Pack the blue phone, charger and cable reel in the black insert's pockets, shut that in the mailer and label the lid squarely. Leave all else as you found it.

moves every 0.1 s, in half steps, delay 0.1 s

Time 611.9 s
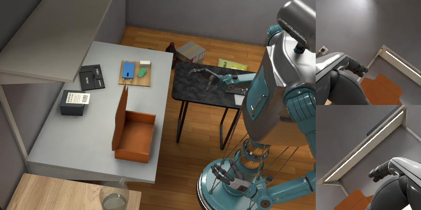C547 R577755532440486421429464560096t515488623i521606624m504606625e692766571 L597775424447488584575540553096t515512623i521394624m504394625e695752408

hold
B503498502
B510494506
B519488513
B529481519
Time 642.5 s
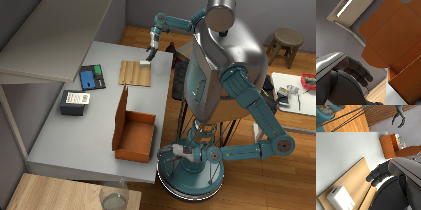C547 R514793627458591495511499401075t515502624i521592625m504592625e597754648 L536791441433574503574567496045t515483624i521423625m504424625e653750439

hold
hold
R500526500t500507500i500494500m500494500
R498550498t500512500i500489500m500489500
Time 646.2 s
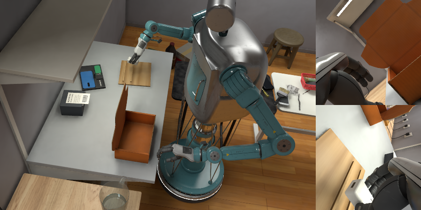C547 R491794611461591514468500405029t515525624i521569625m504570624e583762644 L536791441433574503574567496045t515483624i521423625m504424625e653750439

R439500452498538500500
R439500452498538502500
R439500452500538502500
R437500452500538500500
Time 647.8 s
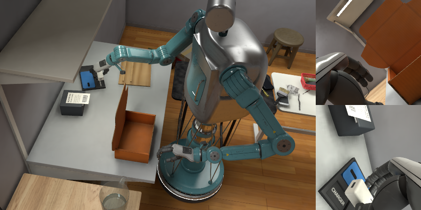C547 R446797578488590541404500472029t515525624i521569625m504570625e537771598 L536791441433574503574567496045t515483624i521423625m504424625e653750439

hold
hold
R500520502498500500500
R500540502496502501500
R500544502496502499500
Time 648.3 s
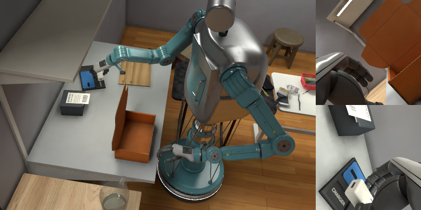C547 R446798578488591540404500472029t515525624i521569625m504570625e537771599 L536791441433574503574567496045t515483624i521423625m504424625e653750439

R500532502
R500516502498500500500
hold
R500500500t503518495i499486496
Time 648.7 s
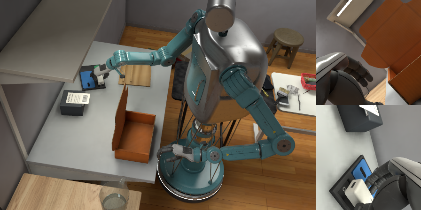C547 R447805578489592539404500473029t515525624i521569625m504570625e539772599 L536791441433574503574567496045t515483624i521423625m504424625e653750439

hold
hold
R500502500
R500506500
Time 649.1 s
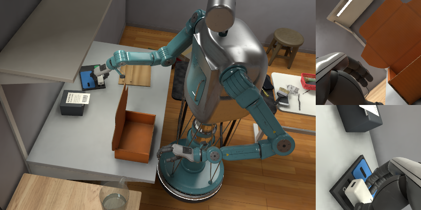C547 R446805578489592538404500473029t516525624i521569625m504569624e539772599 L536791441433574503574567496045t515483624i521423625m504424625e653750439

R500508500
R500510500
R500510500
R500510500
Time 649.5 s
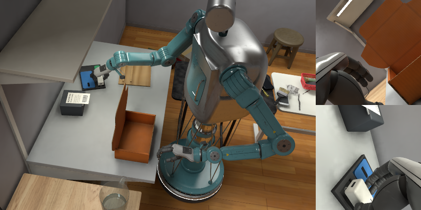C547 R446807578489592538404500473029t516525624i521569625m504569624e539772599 L536791441433574503574567496045t515483624i521423625m504424625e653750439

R500510500
R500510500t501519495m500495499
R500510500
R500498500
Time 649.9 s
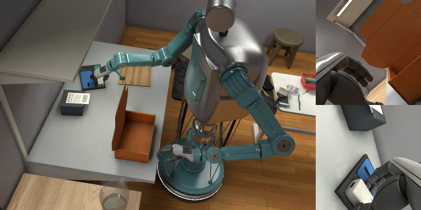C547 R446809578489592538404499473029t516525624i521569625m504569624e539772598 L536791440433574503574567496045t515483624i521423625m504424625e653750439

hold
hold
hold
hold
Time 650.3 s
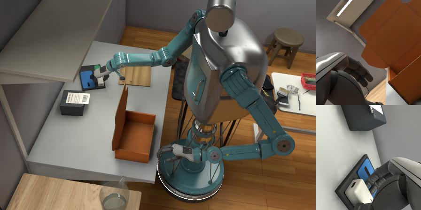C547 R446808578489592538404500473029t515525624i521569625m504569625e539772598 L536791441433574503574567496045t515483624i521423625m504424625e653750439

hold
Rt501511497i500492498m500497499
Rt500502500i500499500m500499500
Rt500499500i500501500m500501500
Rt500499500i500502500m500502500
Rt500499500i500502500m500502500
Rt500498500i500502500m500503500
Rt500495500i500504500m500504500
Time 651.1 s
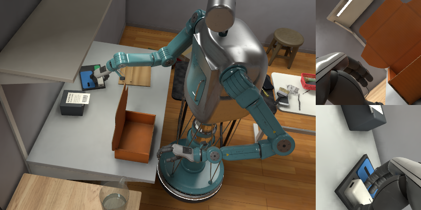C547 R446808578489592538404500473034t515523624i521571625m504572625e539772598 L536791441433574503574567496045t515483624i521423625m504424625e653750439

Ri500504500
hold
hold
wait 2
R502474498
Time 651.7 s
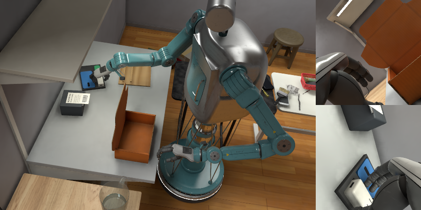C547 R446808578489592538404500473042t515518624i521576626m504575625e539772598 L536791441433574503574567496045t515483624i521423625m504424625e653750439

R501446496496500501500
R496432503487498505500
R493436514479498506500
R487454527471496510500
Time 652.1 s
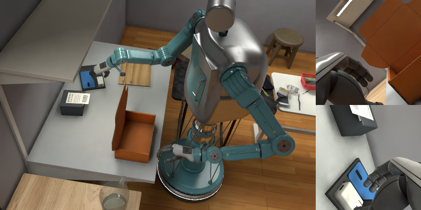C547 R446800578487593535404497472042t515518624i521576626m504575625e538772599 L536791440433574503574567496045t515483624i521423625m504424625e653750439

R483474534468496511500
R482488539466494511500
R480492539466496513500
R482494539466496513500
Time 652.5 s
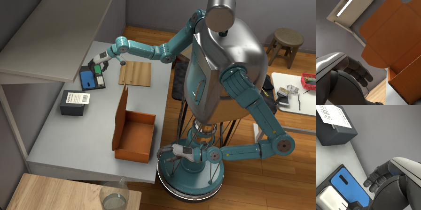C547 R443793583480597513405484471042t515518624i521576626m504575625e540772606 L536791441433574503574567496045t515483624i521423625m504424625e653750439

R483494536470496512500
R488496523481498508500
hold
R500500500498500500500
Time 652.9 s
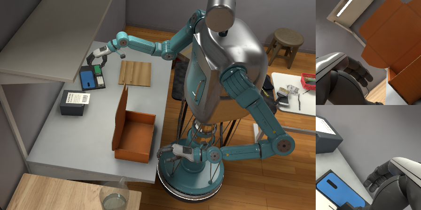C547 R439792589472596493408471474042t515518624i521576626m504575625e543771612 L536791441433574503574567496045t515483624i521423625m504424625e653750439

hold
hold
R496524499t500506500i500495500m500495500
R491550498
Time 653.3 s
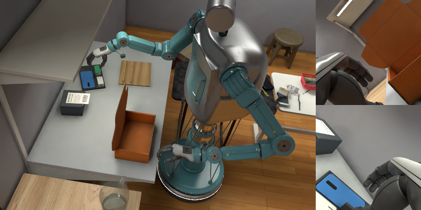C547 R439792589472596492408471474042t515518624i521576626m504575625e543772613 L536791441433574503574567496045t515483624i521423625m504424625e653750439

R491560498i500495500m500495500
R491554498t500503500m500499500
R494544499t501509498i500494498m500498499
R498534498t500501500i500498500m500499500
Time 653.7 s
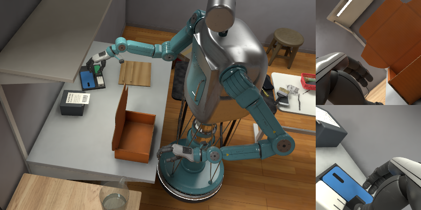C547 R437802589472596492408471474031t515524624i521570626m504570625e543772611 L536791441433574503574567496045t515483624i521423625m504424625e653750439

R500520500t500498500i500501500
hold
hold
hold
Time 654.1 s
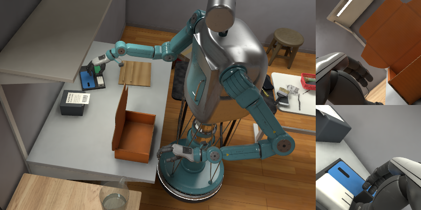C547 R437807589472596492408471474030t515525624i521569625m504569625e543772610 L536791441433574503574567496045t515483624i521423625m504424625e653750439

Rt500502500i500498500m500498500
Rt500504500i500496500m500495500
hold
Rt500503500i500496500m500495500
Rt500503500i500496500m500495500
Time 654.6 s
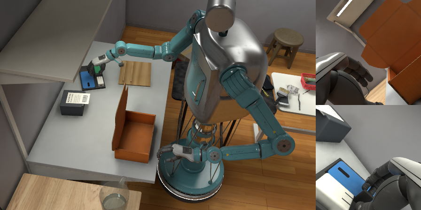C547 R437807589472596492408471474023t515528624i521566625m504565625e543772610 L536791441433574503574567496045t515483624i521423625m504424625e653750439

Ri500496500m500495500
Rt500503500i500496500m500495500
Rt500503500i500496500m500495500
Rt500503500i500496500m500495500
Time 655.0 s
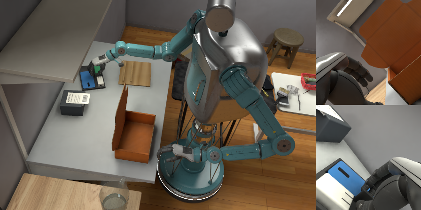C547 R437807589472596492408471474014t516531624i521561625m504559625e543772610 L536791441433574503574567496045t515483624i521423625m504424625e653750439

Rt500503500i500496500m500495500
Rt499503500i500495500m500499500
Rt499504500i500495500
Rt500504500i500495500
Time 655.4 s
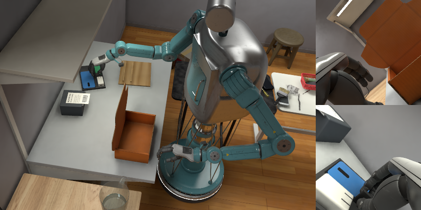C547 R437807589472596492408471474006t515534624i521556625m504556626e543772610 L536791441433574503574567496045t515483624i521423625m504424625e653750439

Rt500504501i500499500
Rt500503499i500496498m500498499
Rt501514495i499489495m500494497
Rt503523489i498482492m501491495
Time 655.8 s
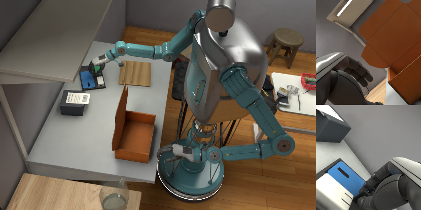C547 R437807589472596492408471474003t515537625i521555626m504556625e543772610 L536791441433574503574567496045t515483624i521423625m504424625e653750439

Rt503526488i498481491m501490495
Ri500481491
hold
hold
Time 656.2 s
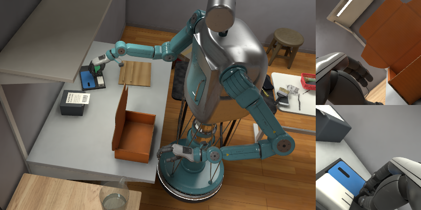C547 R437807589472596492408471474000t515538623i521553625m504554625e543772610 L536791441433574503574567496045t515483624i521423625m504424625e653750439

R500476500
R500450498
R498424500
R500412500
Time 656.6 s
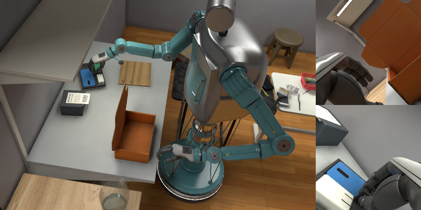C547 R437801589472596492408471474000t515538624i521553625m505554625e543772611 L535791441433574503574567496045t515483624i521423625m504424625e653750439

R500410500500502500500
R500420500500504500500
R498438500
R500456500500502500500
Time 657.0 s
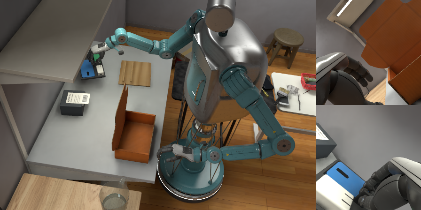C547 R437784589472596493408471476000t515538624i521553625m505554625e539770612 L535791441433574503574567496045t515483624i521423625m504424625e653750439

R500476500
hold
hold
R500498500 L500498500
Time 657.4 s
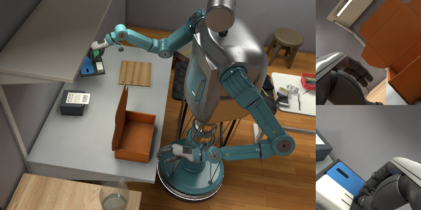C547 R437780589472596493407471476000t515538624i521553625m505554625e537768613 L535791441433574503574567496045t515483624i521423625m504424625e653750439

R502486500e501488504 L500488500e502490498
R502468500498500502500e502466512 L500472500e501474496
R500452500e502448518 L502456500e503460493
R502448500e500442520 L502450500e503456493
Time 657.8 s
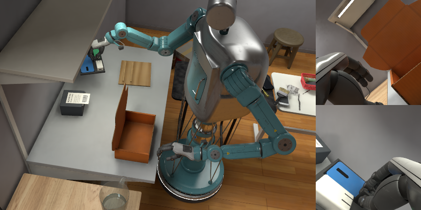C547 R437775589471595492408470476000t515538624i521553625m505554625e538765614 L535787441433574503574567496045t515483624i521423625m504424625e653747439

R500452500e500444518 L500454500e503458493
R500462500e501448514 L500464500e499462496
R500480500e502462512 L500482500e498476498
hold
